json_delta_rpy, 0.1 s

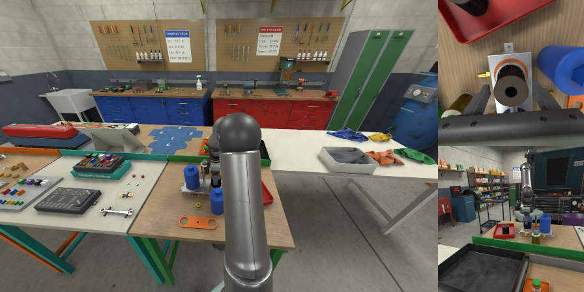R 501 -202 114, 0 0 -100, -79 61 0, 74. Base. Camera 8 101 694, 70 -46 -55, -54 -84 0

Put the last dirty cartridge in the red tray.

{"arm": {"position": {"x": 0.1, "y": 0.1, "z": -0.3}}}
